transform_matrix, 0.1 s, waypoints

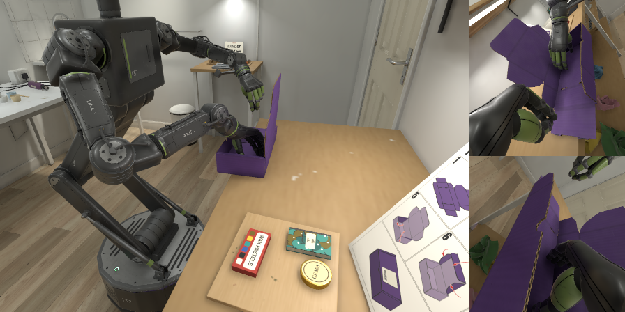R 481 -35 795, 43 -6 -90, 23 97 4, 81, tips 10 -3 124, 18 94 125, 4 94 125, -13 94 122, -28 96 107. L 429 242 876, 30 -8 -95, -50 83 -23, 0, tips 14 -45 122, 25 -51 126, 4 -51 126, -10 -42 60, -21 -41 54. Base. Camera 636 -812 1241, -24 84 -48, 97 26 -1
right matrix: -0.875 0.229 0.426 0.481 0.224 0.973 -0.063 -0.035 -0.429 0.040 -0.903 0.795; gripper: 0.081; thumb: 0.010 -0.003 0.124; index: 0.018 0.094 0.125; middle: 0.004 0.094 0.125; ring: -0.013 0.094 0.122; little: -0.028 0.096 0.107
left matrix: -0.811 -0.501 0.302 0.429 -0.547 0.833 -0.085 0.242 -0.209 -0.234 -0.949 0.876; gripper: 0.000; thumb: 0.014 -0.045 0.122; index: 0.025 -0.051 0.126; middle: 0.004 -0.051 0.126; ring: -0.010 -0.042 0.060; little: -0.021 -0.041 0.054
base: 0.000 0.000 0.000

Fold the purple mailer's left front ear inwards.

right matrix: -0.881 0.239 0.409 0.481 0.229 0.971 -0.075 -0.038 -0.415 0.027 -0.909 0.782; gripper: 0.079; thumb: 0.015 0.001 0.125; index: 0.021 0.094 0.126; little: -0.028 0.095 0.107
left matrix: -0.805 -0.546 0.230 0.410 -0.592 0.760 -0.268 0.239 -0.029 -0.352 -0.935 0.871; gripper: 0.005; thumb: 0.013 -0.036 0.124; index: 0.027 -0.059 0.128; middle: 0.004 -0.057 0.127; ring: -0.010 -0.041 0.065; little: -0.021 -0.041 0.056
